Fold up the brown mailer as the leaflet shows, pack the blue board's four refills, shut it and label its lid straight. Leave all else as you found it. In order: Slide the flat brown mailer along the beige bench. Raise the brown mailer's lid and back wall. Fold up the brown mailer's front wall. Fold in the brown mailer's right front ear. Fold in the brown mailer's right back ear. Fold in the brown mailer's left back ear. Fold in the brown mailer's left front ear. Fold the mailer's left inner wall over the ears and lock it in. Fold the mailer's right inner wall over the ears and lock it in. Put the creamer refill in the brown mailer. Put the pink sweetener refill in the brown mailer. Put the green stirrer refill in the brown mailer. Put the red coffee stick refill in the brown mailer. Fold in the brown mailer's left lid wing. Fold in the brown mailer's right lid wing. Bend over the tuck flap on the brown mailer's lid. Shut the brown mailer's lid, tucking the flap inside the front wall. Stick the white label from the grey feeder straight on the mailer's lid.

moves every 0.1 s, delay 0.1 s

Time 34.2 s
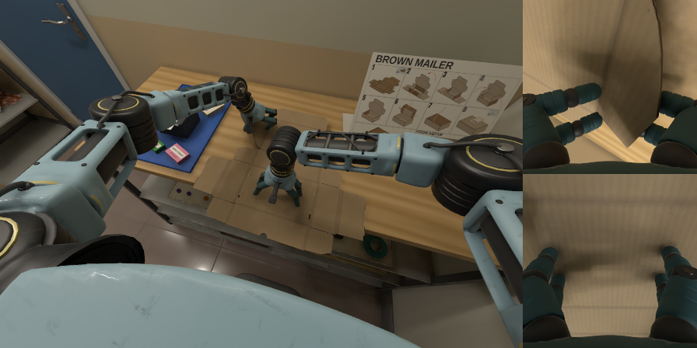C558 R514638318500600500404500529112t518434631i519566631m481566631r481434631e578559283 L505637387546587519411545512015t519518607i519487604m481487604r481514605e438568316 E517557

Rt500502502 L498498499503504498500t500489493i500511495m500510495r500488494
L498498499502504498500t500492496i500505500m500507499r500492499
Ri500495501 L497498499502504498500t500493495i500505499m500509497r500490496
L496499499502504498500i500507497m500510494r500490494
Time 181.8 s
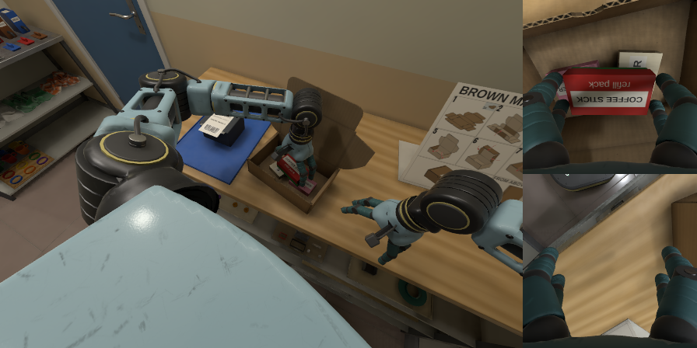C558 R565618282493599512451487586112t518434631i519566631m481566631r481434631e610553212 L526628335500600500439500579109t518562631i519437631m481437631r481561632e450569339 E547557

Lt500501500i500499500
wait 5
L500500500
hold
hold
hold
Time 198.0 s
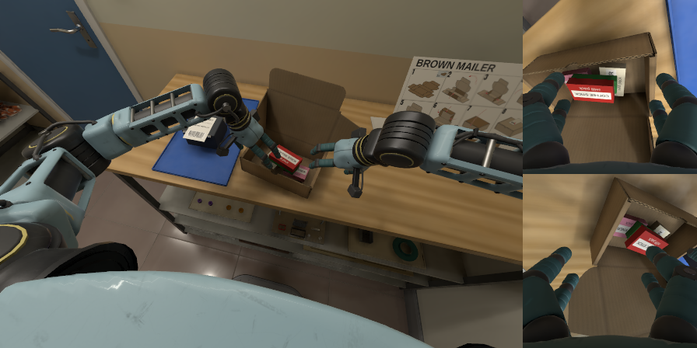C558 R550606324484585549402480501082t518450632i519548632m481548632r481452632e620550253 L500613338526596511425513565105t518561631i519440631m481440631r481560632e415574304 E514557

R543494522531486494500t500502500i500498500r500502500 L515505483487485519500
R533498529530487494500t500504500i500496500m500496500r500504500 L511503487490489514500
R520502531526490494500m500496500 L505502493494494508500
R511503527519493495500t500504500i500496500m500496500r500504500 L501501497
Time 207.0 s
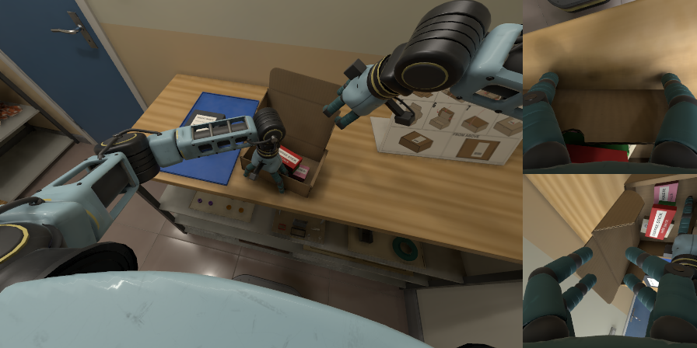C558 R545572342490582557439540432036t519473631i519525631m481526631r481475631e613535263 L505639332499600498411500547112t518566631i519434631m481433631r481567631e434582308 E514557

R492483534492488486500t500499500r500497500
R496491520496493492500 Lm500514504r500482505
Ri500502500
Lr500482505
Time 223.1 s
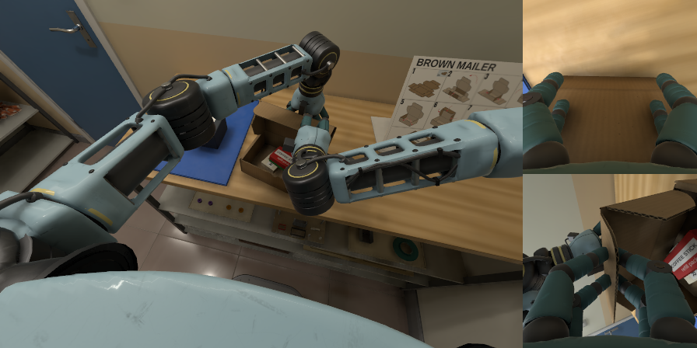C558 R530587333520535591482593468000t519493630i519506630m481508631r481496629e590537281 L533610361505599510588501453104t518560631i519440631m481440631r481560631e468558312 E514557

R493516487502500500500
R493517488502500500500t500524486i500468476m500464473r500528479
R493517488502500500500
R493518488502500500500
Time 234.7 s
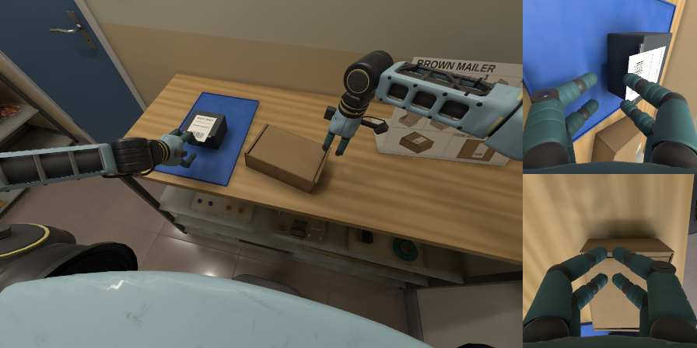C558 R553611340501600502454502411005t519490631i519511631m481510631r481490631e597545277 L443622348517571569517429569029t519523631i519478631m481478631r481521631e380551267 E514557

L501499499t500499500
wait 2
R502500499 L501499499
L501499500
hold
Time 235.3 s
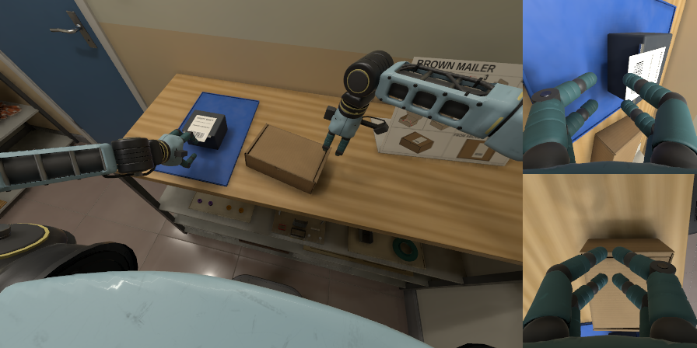C558 R553611340501600502454503411005t519490631i519511631m481510631r481490631e597545277 L444622348516571569517429569028t519522631i519478632m481477631r481522631e380551267 E514557

R501499499 L501499499
hold
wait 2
L503499507t500498500i500505499m500503500r500497500
L504499515t500495499i500510497m500508498r500492498
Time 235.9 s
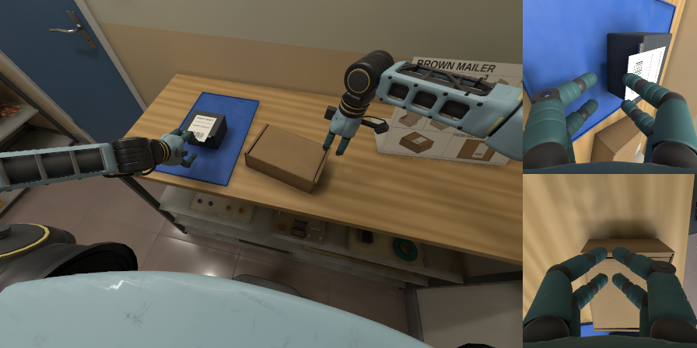C558 R553611341501600502454503411005t519490631i519511631m481510631r481490631e597545277 L444622349516571569517429569028t519522631i519478632m481477631r481522631e380552267 E514557

L506498521t500499500i500503499m500501500r500499500
L506498522t500496499i500506498m500505499r500495499
L505499519t500500501i500499501m500499501r500501501
L505499515t500497499i500504499m500505499r500495499
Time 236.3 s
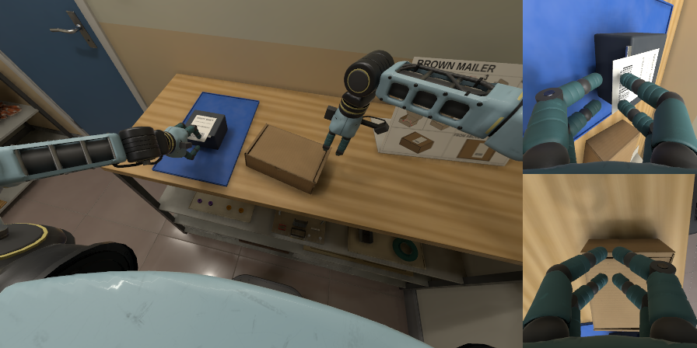C558 R553611340501600502454503411005t519490631i519511631m481510631r481490631e597545277 L445622356516571569517429569017t519518630i519485630m481482630r481517630e381555271 E514557

L503499509t500500501i500499500m500500501r500500501
Lt500496499i500505499m500506499r500495499
Lt500499500i500500501m500501500r500500501
Lt500496499i500505499m500506498r500494498
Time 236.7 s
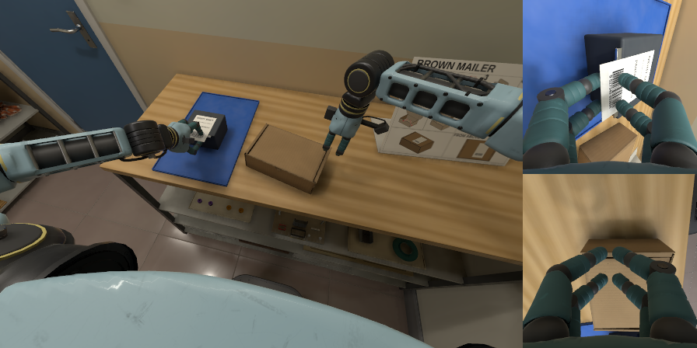C558 R553611340501600502454503411005t519490631i519511631m481510631r481490631e597545277 L446622360516571569517429569013t519516630i519487629m481485630r481514630e383558274 E514557

Lt500500501i500499500m500500501r500500501
Lt500497499i500504499m500504499r500495499
L501499499t500501500i500499501m500499501r500501501
Lt500497499i500504499m500504499r500496499
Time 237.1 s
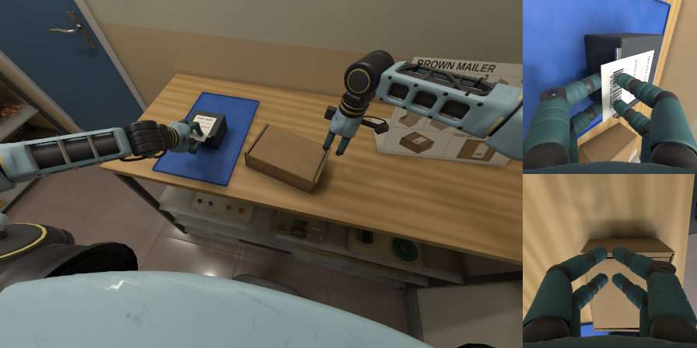C558 R553611340501600502454502411005t519490631i519511631m481510631r481490631e597545277 L446622360516571569517429569009t519514630i519489629m481488630r481512630e383558274 E514557

Lt500501501i500498501m500499501r500501501
Lt500498500i500503499m500503499r500496499
Lt500495498i500507497m500508497r500491496
Lt500494497i500509496m500510496r500490495
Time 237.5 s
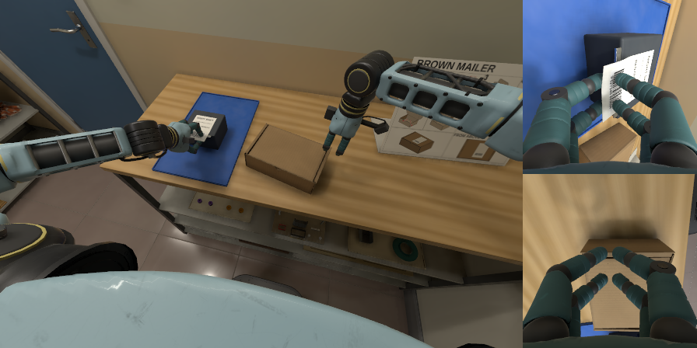C558 R553611340501600502454502411005t519490631i519511631m481510631r481490631e597545277 L446622360516571569517429569007t519513630i519490629m481489630r481510630e383558274 E514557

Lt500494498i500508497m500509497r500490496
Lt500496499r500490496
Lm500505498
hold
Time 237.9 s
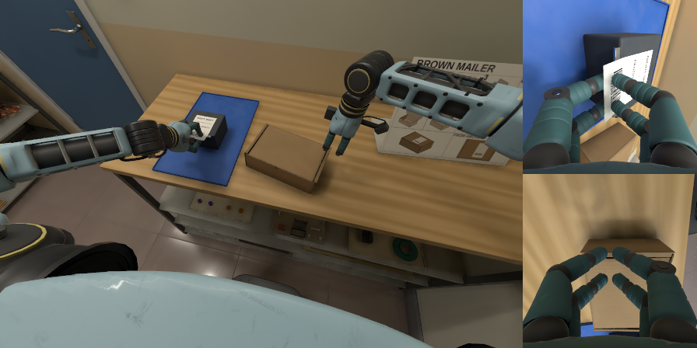C558 R553611341501600502454503411005t519490631i519511631m481510631r481490631e597545277 L446621360516570569516429569000t519509629i519493628m481493629r481509629e383558274 E514557

hold
L500496498
L500490498
L501479499
L501469498m500506497
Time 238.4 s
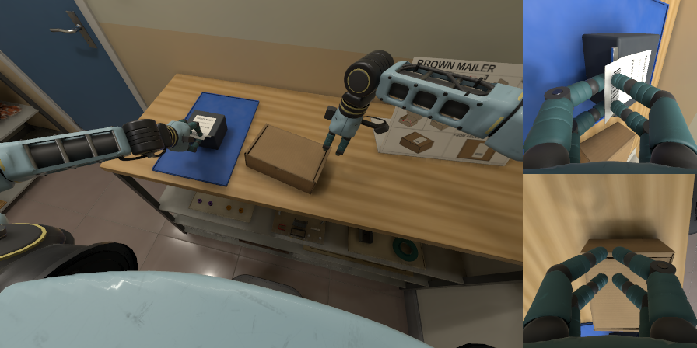C558 R553611340501600502454502411005t519490631i519511631m481510631r481490631e597545277 L446620360516571569516429569000t519509629i519494628m481493629r481508629e382557273 E514557

L501459498r500493497
L502454497
L510456497500501500500i500503499
L521463496500502500500
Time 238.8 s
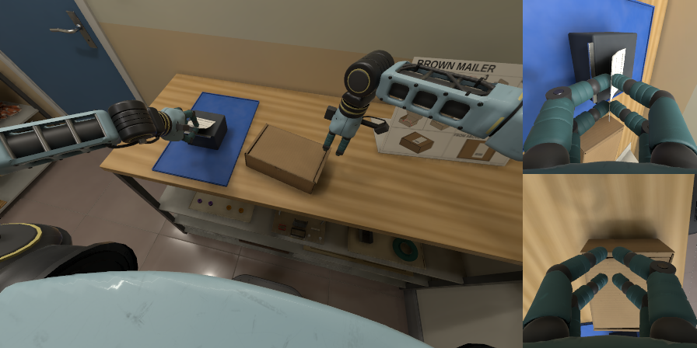C558 R553610340501600502454503411005t519490631i519511631m481510631r481490631e598545277 L446607360516571569516429569000t519508629i519495628m481494628r481506628e381554271 E514557

L538476493500504500500
L551487490500505500500
L561495487500505500500e523524539
L566498487501506500500
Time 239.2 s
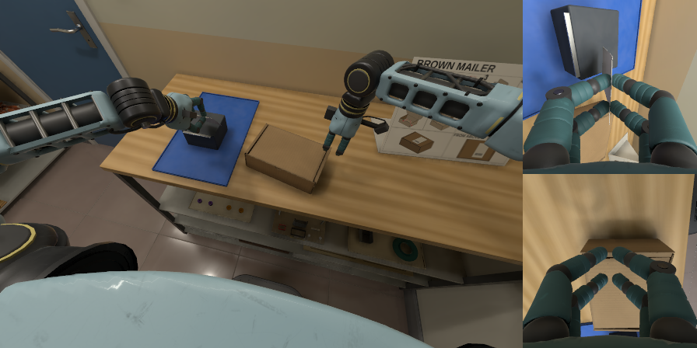C558 R553611341501600502454502411005t519490631i519511631m481510631r481490631e598545277 L458598358519571568519430568000t519508629i519495628m481494628r481506628e384557277 E514557

L568500486501506500500
L569501486500506500500
L568501485500506500500
L568501485500506500500
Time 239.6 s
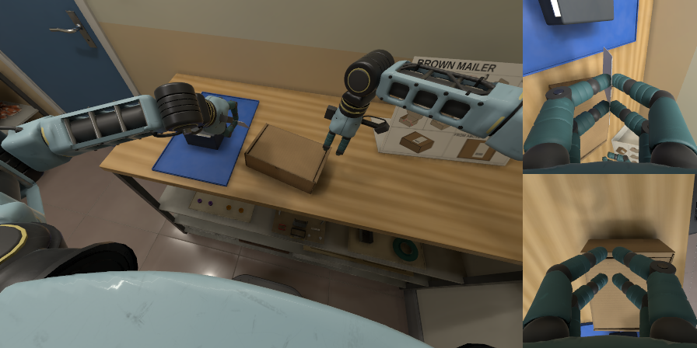C558 R553610340501600502454503411005t519490631i519511631m481510631r481490631e597545277 L481597353523571567524429567000t519508629i519495628m481494628r481506628e396566293 E514557

L568501485500507500500e554516532
L567501486500507499500e556510528
L565501486500506499500e555508523
L560501487501506499500
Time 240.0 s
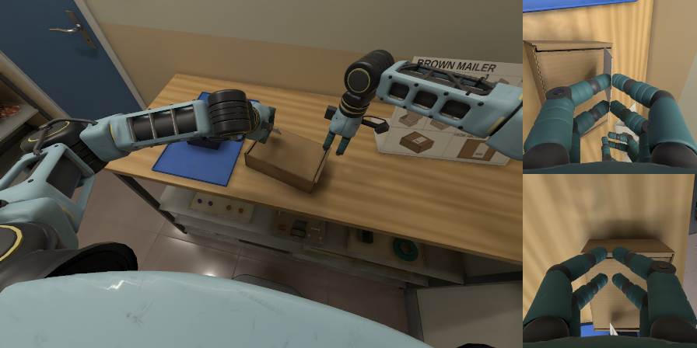C558 R553610340501600502454503411005t519490631i519511631m481510631r481490631e597545277 L506598349528571564529430565000t519508629i519495628m481494628r481506628e416572305 E514557

L548500489
L534500492500503500500
L517500495500502500500
L506500498
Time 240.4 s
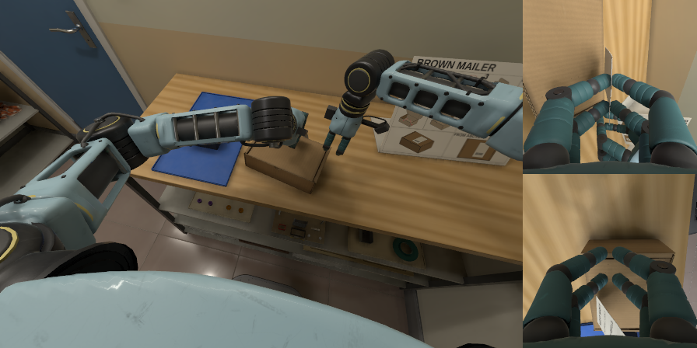C558 R553610340501600502454502411005t519490631i519511631m481510631r481490631e597545277 L524598345532571563533430563000t519508629i519495628m481494628r481506628e432574310 E514557

hold
hold
hold
hold
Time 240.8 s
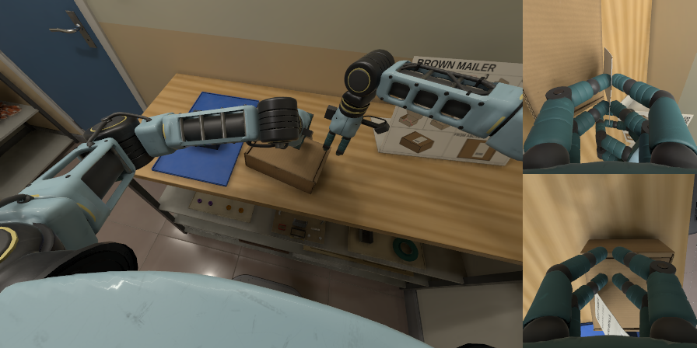C558 R553610340501600502454502411005t519490631i519511631m481510631r481490631e597545277 L526598345532571563533429563000t519508629i519495628m481494628r481506628e434574310 E514557

hold
hold
L499500499
Li500504498
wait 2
L499501500500499499500
L500504501
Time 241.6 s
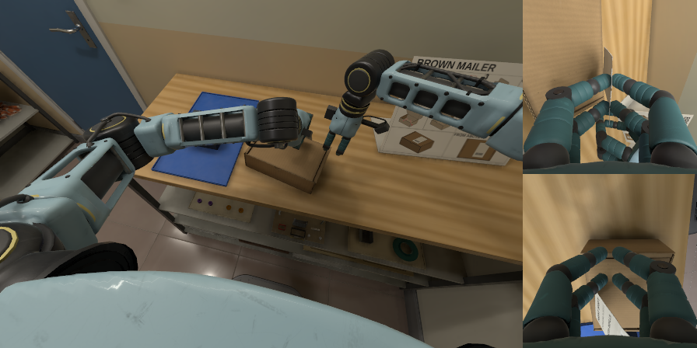C558 R553610340501600502454502411005t519490631i519511631m481510631r481490631e597545277 L526599345533571563533429563000t519508629i519495628m481494628r481506628e433574310 E514557

L500510501
L499516499500499500500
L497518495
L496518491
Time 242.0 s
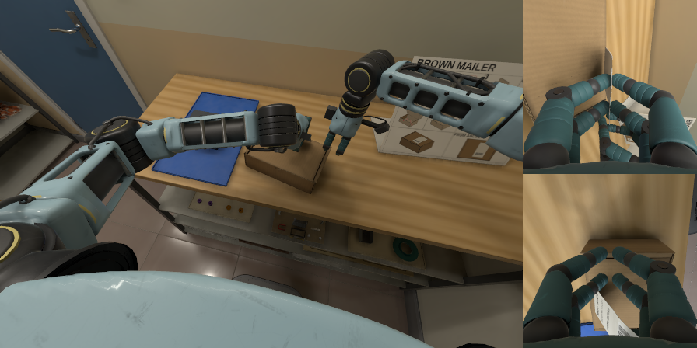C558 R553610340501600502454502411005t519490631i519511631m481510631r481490631e597545277 L526603345532571563532429563000t519508629i519495628m481494628r481506628e433576310 E514557

L494518488
L494518486
L493518487
L494518488
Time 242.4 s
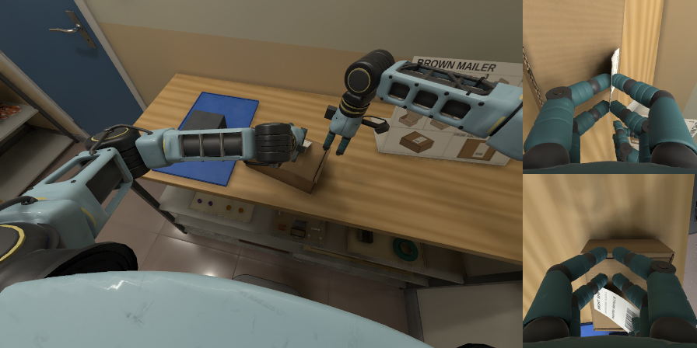C558 R553610340501600502454502411005t519490631i519511631m481510631r481490631e597545277 L524609341532571563532429563000t519508629i519495628m481494628r481506628e431579308 E514557

L494519489
L495520490
L496517492
L497513494
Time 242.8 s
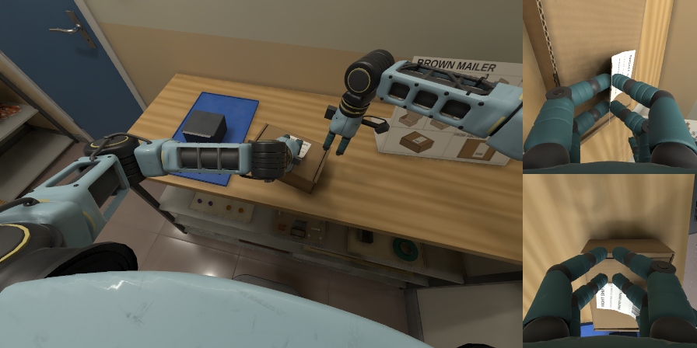C558 R553610340501600502454502411005t519490631i519511631m481510631r481490631e597545277 L522616338532571563532429563000t519508629i519495628m481494628r481506628e429582305 E514557

L498507496
hold
hold
hold
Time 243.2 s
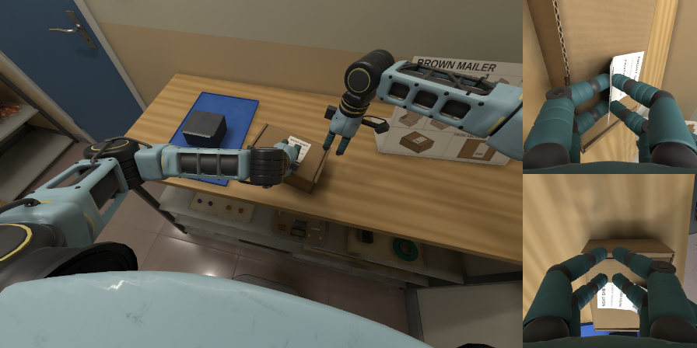C558 R553610340501600502454502411005t519490631i519511631m481510631r481490631e597545277 L522619337532571563532429563000t519508629i519495628m481494628r481506628e428584304 E514557

R489502506e487500508
R477504514e474502515
R466506522e461504520
R461507525
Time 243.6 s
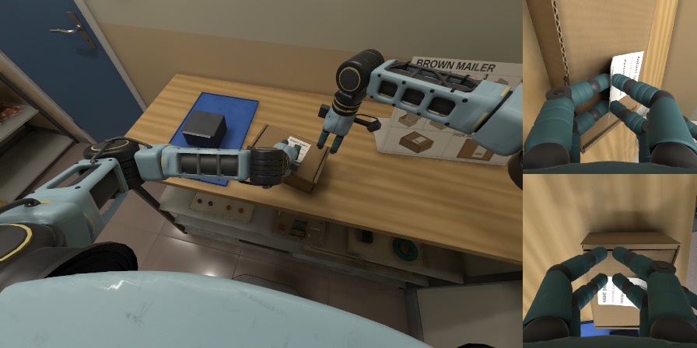C558 R548611344501600502454502411005t519490631i519511631m481510631r481490631e593545280 L521619337532571563532429563000t519508629i519495628m481494628r481506628e427584304 E514557

R459507527501499500500
R461508525
R471514518501499500500
R483519510
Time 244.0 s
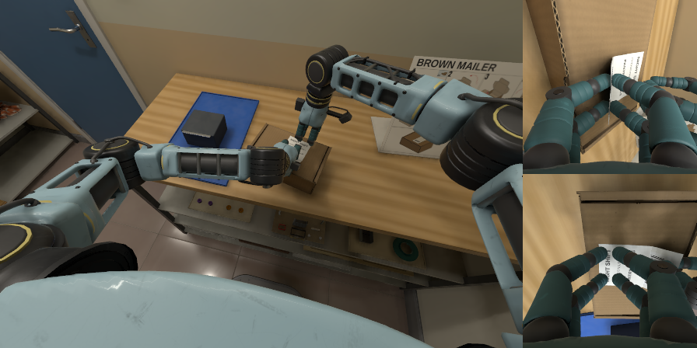C558 R535614353501600502454502411005t519490631i519511631m481510631r481490631e576548286 L522619337532571563532429563000t519508629i519495628m481494628r481506628e428584304 E514557

R493520503
R499516500
R501512499
R501510499
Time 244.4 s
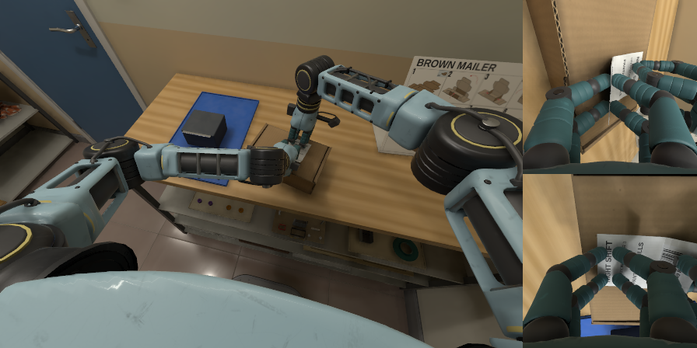C558 R532620355501600502455502411005t519490631i519511631m481510631r481490631e569553288 L522619337532571563532429563000t519508629i519495628m481494628r481506628e428584305 E514557

hold
hold
L501500500
hold
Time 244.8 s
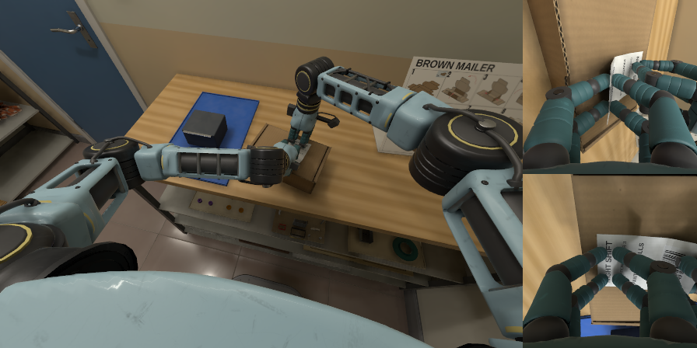C558 R532620356501600503455503411005t519490631i519510631m481510631r481490631e568554289 L522619338532571563532429563000t519508629i519495628m481494628r481506629e428584305 E514557

Rr500499501
Ri500500501 Lt500499500i500503499m500504498r500496498
Li500501500m500502500r500498500
Lt500501500i500499500m500499500r500501500
Rr500498501 Lt500502500i500498500m500498500r500502500
